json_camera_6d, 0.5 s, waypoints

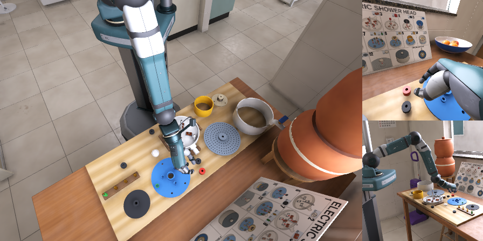R 44 180 676, 56 53 64, -21 84 -50, 7, tips 15 31 124, 15 63 125, 6 43 74. Base. Camera 748, 2 -52 -86
{"arm": {"position": [0.044, 0.180, 0.676], "rotation": [0.801, -0.148, -0.580, -0.210, 0.838, -0.504], "gripper": 0.007, "thumb": [0.015, 0.031, 0.124], "index": [0.015, 0.063, 0.125], "middle": [0.006, 0.043, 0.074]}, "base": [0.000, 0.000, 0.000]}

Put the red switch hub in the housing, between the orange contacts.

{"arm": {"position": [0.084, 0.205, 0.705], "rotation": [0.807, -0.182, -0.562, -0.165, 0.844, -0.510], "gripper": 0.020, "thumb": [0.015, 0.022, 0.124], "index": [0.015, 0.071, 0.125], "middle": [0.006, 0.043, 0.074]}, "base": [0.000, 0.000, 0.000]}
